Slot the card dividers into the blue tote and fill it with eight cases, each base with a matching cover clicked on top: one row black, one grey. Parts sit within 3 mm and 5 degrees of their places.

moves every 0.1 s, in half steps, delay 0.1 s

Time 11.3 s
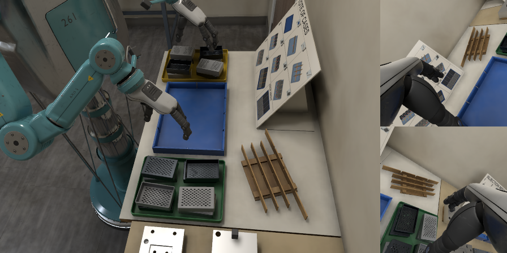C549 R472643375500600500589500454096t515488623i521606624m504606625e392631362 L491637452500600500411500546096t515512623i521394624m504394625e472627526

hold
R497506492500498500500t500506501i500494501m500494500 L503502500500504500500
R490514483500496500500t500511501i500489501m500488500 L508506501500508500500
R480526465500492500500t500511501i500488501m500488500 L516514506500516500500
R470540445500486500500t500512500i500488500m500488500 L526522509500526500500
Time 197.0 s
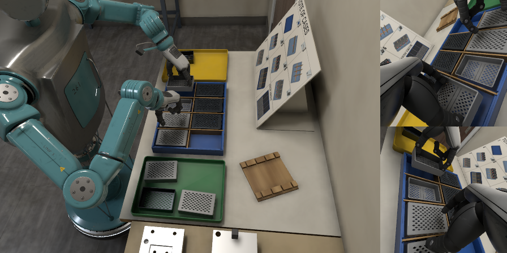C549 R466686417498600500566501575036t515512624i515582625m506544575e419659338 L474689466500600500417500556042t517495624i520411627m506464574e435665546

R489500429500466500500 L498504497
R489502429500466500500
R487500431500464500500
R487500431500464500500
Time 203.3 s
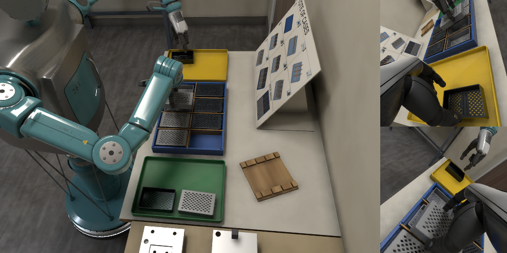C549 R470686446496600495511505599041t515509624i516585626m506545562e437655364 L474686521500600500453500588037t515489624i515418626m506457574e403634578

R503506515
L499500498
R500500500
hold
hold
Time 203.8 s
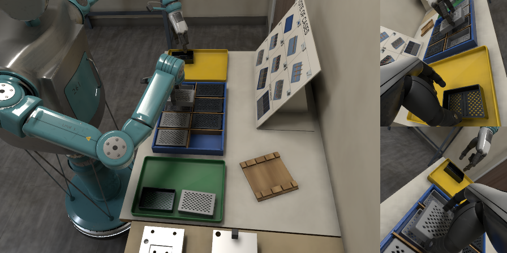C549 R470687448496600496511505599041t515509624i516585626m506545562e437655366 L474686520500600500453500588037t515489624i515418626m506457574e403634578

hold
R497506500497502500500 L500500500500494500500
R493512500496502501500 L500500500500488500500
R491514501495500504500 L500500500500480500500
R493514500495500504500 L500500500500472500500
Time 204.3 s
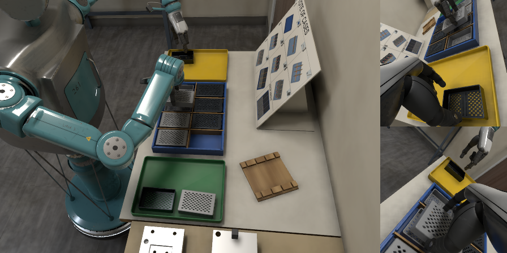C549 R469688447496600494512507599041t515509624i516585626m506545562e437656366 L474686520500600500447500585037t515489624i515418626m506457574e402633579

R496514501 L500500500500466500500
R497512500498500501500 L502500499500464500500
R500508500 L502504499500462500500
R500504500 L500508500500464500500
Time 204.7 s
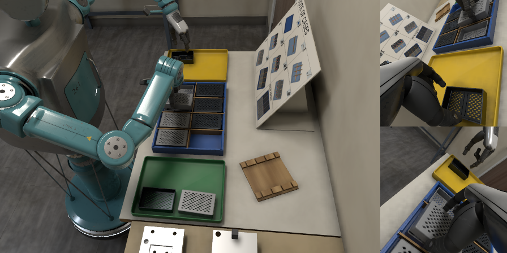C549 R468691447494599492512509599041t515509624i516585626m506545562e437657367 L474687520500600500428500569037t515489624i515418626m506457574e400629580

R499502498 L500516500500466500500
R498502497 L500522500500468500500
R496500495 L500520500499478498500
R495500496 L499516498499488498500
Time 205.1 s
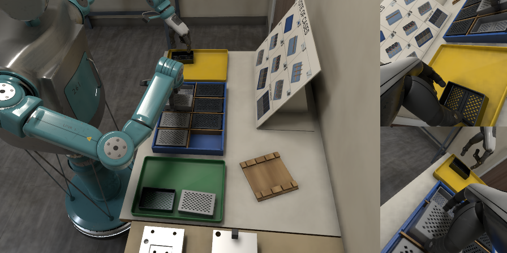C549 R468692447494599492512509599042t515508624i516585626m506545562e437657366 L474690520500600500413500549037t515489624i515418626m506457574e400629580

R496502498505500496500 L500508500500494500500
R498506497509500491500
R496508495510500490500
R496508495511500492500
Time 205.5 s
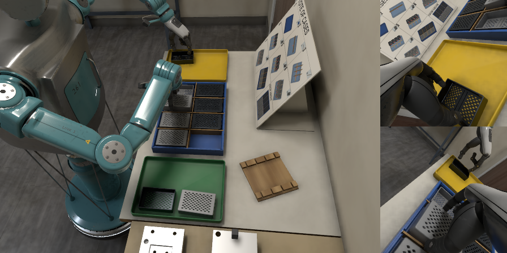C549 R468692446498600496512504599042t515508624i516585626m506545562e434660363 L474692520500600500411500546037t515489624i515418626m506457574e400630580

R498506497 L500500500
R499504498503500498500t502511500i500489499
R501502502
R504500502
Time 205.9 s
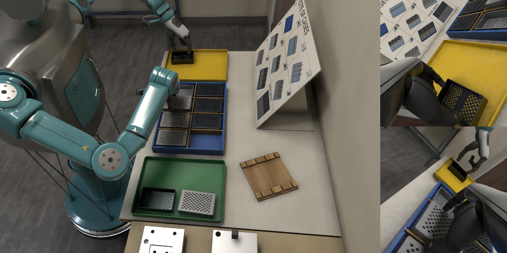C549 R467694446501600500512499599042t516508624i515585626m506545562e433661361 L474692520500600500411500546037t515489624i515418626m506457574e400630580

hold
hold
hold
Rt500506500i501495500 L500504500
Rt499500500i500499500 L500510500
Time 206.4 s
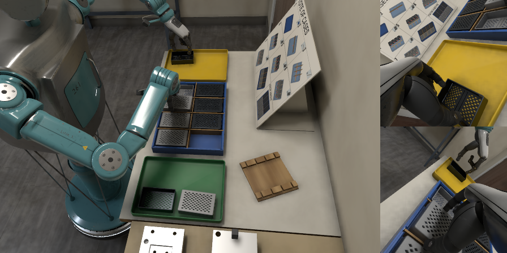C549 R468694446501600500512499599042t517508624i515585625m506545562e433661361 L474692520500600500411500546037t515489624i515418626m506457574e400630580

Rt500499500i500501500 L500518500
Rt500498500i500501500 L500522500
Rt500498500i500502500 L500524500
R500498500t500497500i500503500 L499524498
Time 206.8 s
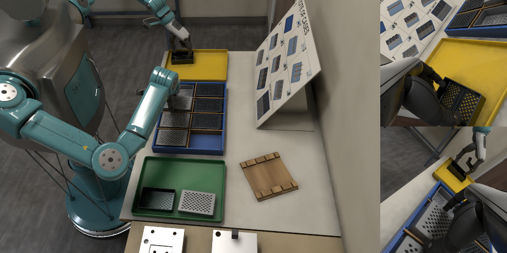C549 R468694446501600500512499599045t516506624i515587625m506545562e433661361 L474696520500600500411500546037t515489624i515418626m506457574e400632579

R500488497497500500500t500495500i500506500m500499504 L500518500
R503478493496500501500t499496500m500499506 L500512500
R505480477487500502500t499498500i500503500
R508488457479500505500m500500506
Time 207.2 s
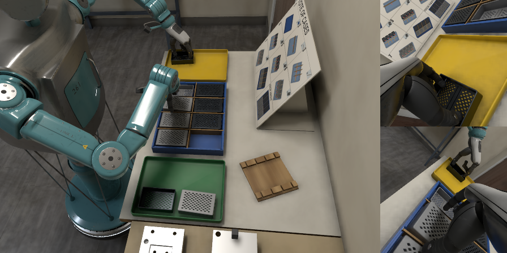C549 R468691445501600498512502599052t516501624i515592625m506544567e435658361 L474699520500600500411500546037t515489624i515418626m506457574e401633579

R509496454479498505500m500500506
R508506463482498503500m500500505
R505516479488500501500m500500503
R503520493
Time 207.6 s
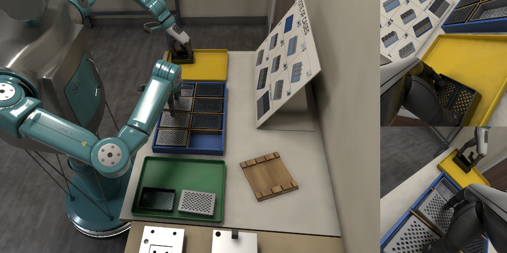C549 R470691436499599484511516598052t515502624i515593625m506544573e436655360 L474699520500600500411500546037t515489624i515418626m506457574e401633579

R500518500498500501500m500500501
R500514500
hold
R500514497
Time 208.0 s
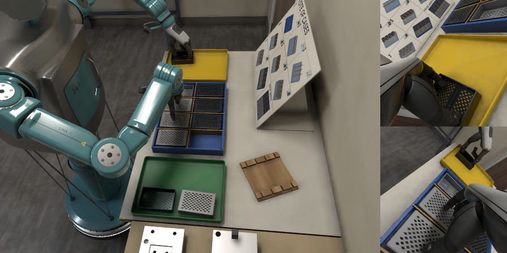C549 R470692436499599484511516598051t515502624i515591625m506544574e435656360 L474699520500600500411500546037t515489624i515418626m506457574e401633579

Ri501501500
hold
Ri501502500 Lt500507500i502494500m500503499
Li502495500
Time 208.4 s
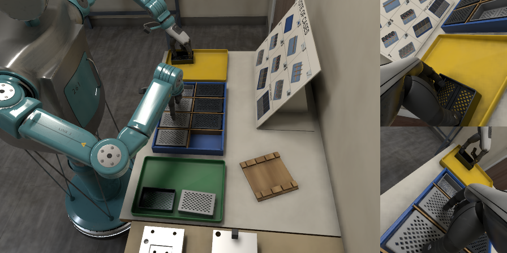C549 R470692436499599484511516598051t515502624i515591625m506544574e435656360 L474699520500600500411500546038t515490624i516417626m506457574e401633579

Lt500507500i502496500
Li502498501m500503499
Li502499501
Li502499501m500503499
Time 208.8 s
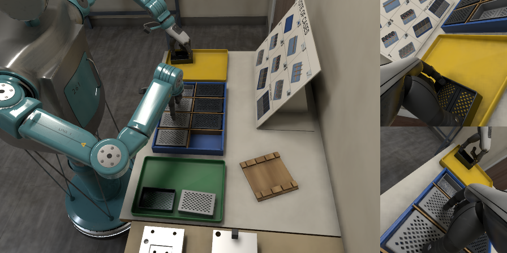C549 R470692436499599485511516598051t515502624i515592625m506544574e435656360 L474699520500600500411500546044t515496625i518413627m506461573e401633579

Ri500502500 Lt500502500i503496500m500502500
Lt501503500i503494500
Lt501504499i503494499m500501501
Ri500503500 Li502494499m500501501
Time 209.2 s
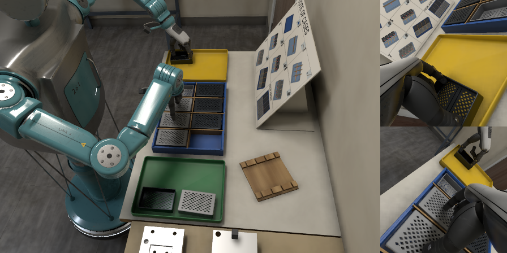C549 R470692436499599485511516598051t515502624i515592625m506544574e435656360 L474699520500600500411500546043t516495625i522412627m506463573e401633579

Lt501504499i501494499
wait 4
L503502500
hold
hold
R499498498 L503496500
R499484498 L503486500
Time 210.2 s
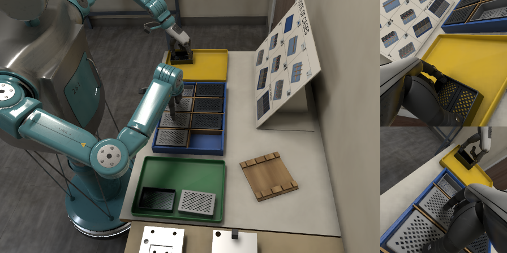C549 R470692435498599484511516598052t515502624i515593625m506544574e435656360 L474699520500600500411500546042t517495624i522411627m506464573e401633579

R499478498 L500466497
R498480494500504500500i500499500 L501450487
R496480474502510499500i500498500 L507444465
R493480453502518499500 L511448440
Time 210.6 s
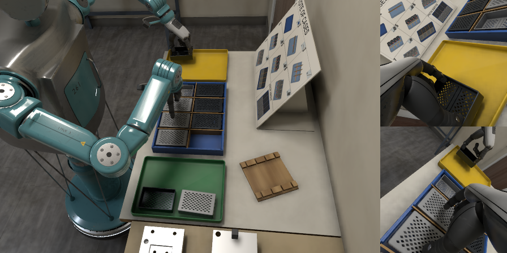C549 R469688433498599484515517598052t515502624i515593625m506544574e435654357 L475690517500600500411500546042t517495624i522411627m506464573e402633579

R491484433503526498500e468492435 L514464413500502500500e567574467
R489490419503532498500 L516482400500504500500
R489496412503534498500 L518492391
R487500411505534496500 L519498390500502500500
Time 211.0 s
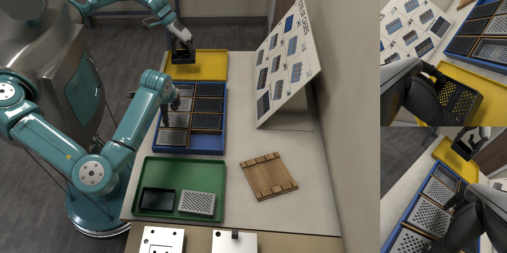C549 R467685417497599487536514592052t515502624i515593625m506544574e426653342 L479684497500600500412500548042t517495624i522411627m506464573e419650569

R486502412505534496500 L519500390500504500500
R486502412503534498500 L519500390
R487502411503534498500 L517500390502504499500
R487502411505534496500 L517500390
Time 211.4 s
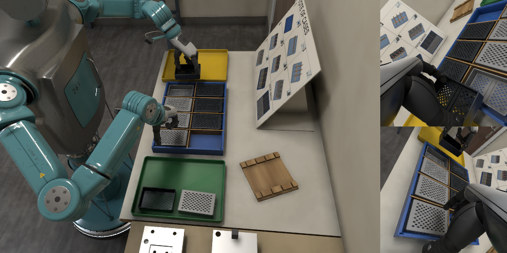C549 R464685398497600491559509580052t515502624i515593625m506544574e410652327 L483684473499600500413499550042t517495624i522411627m506464573e436661549

R486504409505534496500 L518500391499504498500
R485504410503534498500 L518500391
R486502412503534498500 L518502391500502500500e543498402
R487502411505534496500 L519500390500504500500
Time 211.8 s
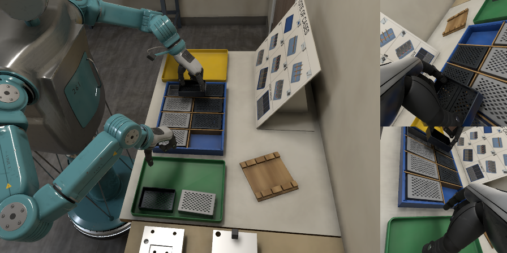C549 R461686379497600495578505563052t515502624i515593625m506544574e393646316 L487685449499600500414499552042t517495624i522411627m506464573e447663527

R487506411505536496500 L519500390499504498500
R487510413505534496500 L518500391
R487518421503530498500 L519502393499502498500
R490526431503526498500 L519506393499504498500
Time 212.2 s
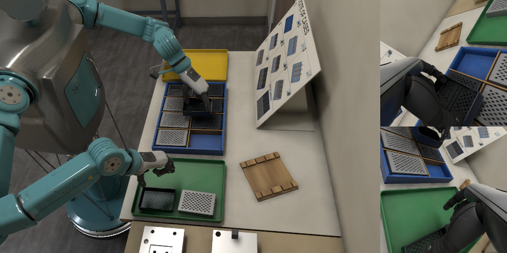C549 R459688360499600499591502542052t515502624i515593625m506544574e377637311 L491685425499600501415499553042t517495624i522411627m506464573e452660505

R492526451502520499500 L519514400
R495522472500512497500 L516522412499502498500e497476428
R497512490 L510524439e501472457
R499504498500500500500 L507518465497502500500e503478480
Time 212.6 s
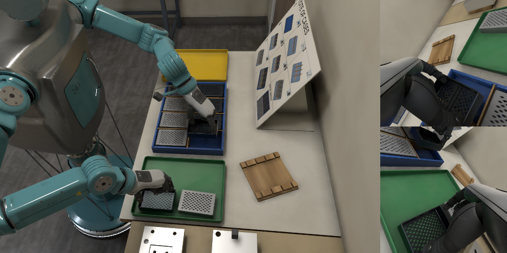C549 R458693353500600500595500532052t515502624i515593625m506544574e372633311 L494688407500600501416499555042t517495624i522411627m506464573e452655488

L505510487e502490496
hold
hold
hold
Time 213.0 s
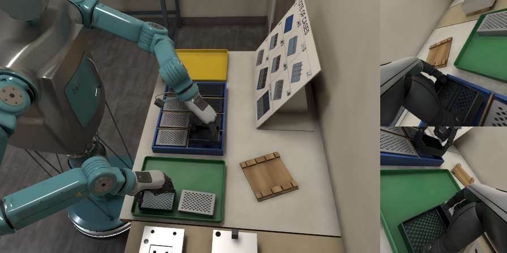C549 R458693353500600500594500533052t515502624i515593625m506544574e372633311 L495690405500600500417500556042t517495624i522411627m506464573e452653488

Rt500502500i500497500 L501506502
Rt500505500i500494500 L501514502498498501500e504496505
R500502500 L501524502e505494506
R500504500t500504500i500496500 L501532502498498501500e501502504
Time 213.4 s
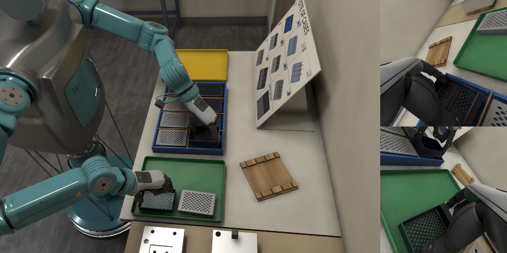C549 R458693353500600500594500533046t515505624i515588625m506544574e372633311 L495692405499600499416500555042t517495624i522411627m506464573e453653489

R499510498t500503500i500496500 L498534501
R499518498t500501500i500499500 L500530500
R500526500t500503500i500497500 L500522500
R500528500t500501500i500501500 L499512498
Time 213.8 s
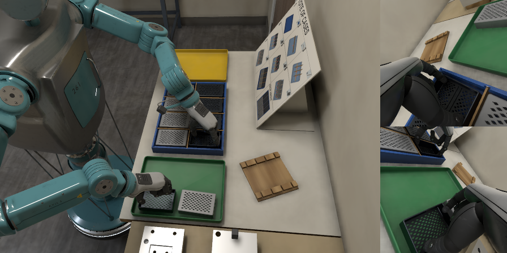C549 R458696353500600500594500533042t515507624i515585625m506544574e373634311 L495699405499600499416500554042t517495624i522411627m506464573e452655489

R500524497 L500504500
R500516500 L500502500
R500508500
hold
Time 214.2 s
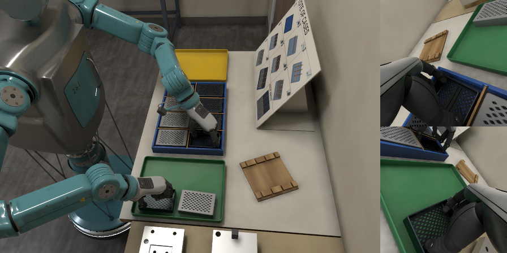C549 R458700353500600500594500533041t515508624i515586625m506544574e373635311 L495699405499600499416500554042t517495624i522411627m506464573e452656489

hold
Rt500493500i502506500m499497499
Ri502505500
Rt500493500i502504500
Rt500495500i503502500m500497499
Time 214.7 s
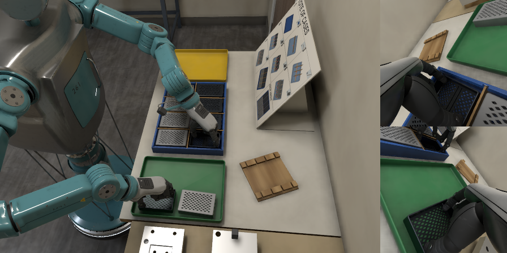C549 R458700353500600500594500533049t515502625i517590625m505541573e373635311 L495699405499600499416500554042t517495624i522411627m506464573e452656489

Rt500496500
Rt500497500i503501501m500497499
Rt500497500i503501501
Rt500495499m500498500
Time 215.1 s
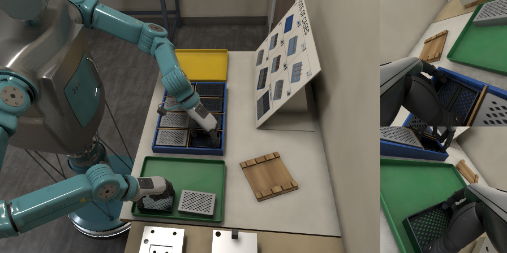C549 R458700353500600500594500533050t515499625i520591626m505538572e373635311 L495699405499600499416500554042t517495624i522411627m506464573e452656489

Rt500494499i503505500
Rt500493498m500499501
Rt500494499i500506499m500499501
Ri498506499
Lt498497500i493498498m500493501
